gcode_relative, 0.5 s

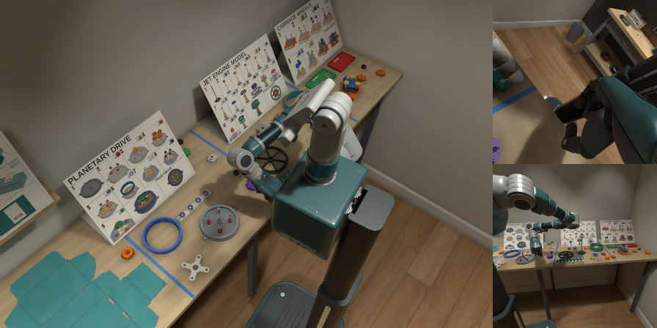R 256 -151 88, 0 0 -100, -96 -27 0, 15, tips 18 26 107, 17 68 107, 6 43 75, -10 40 66, -21 39 59. Base. Camera -125 598 1351, 33 -52 -79, -84 -54 0

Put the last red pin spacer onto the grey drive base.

G91 G1 X-0.3 Y-0.5 Z0.0 A0.0 B0.0 C0.0 S14.7
M100 (base) -5.2 -40.3 0.0
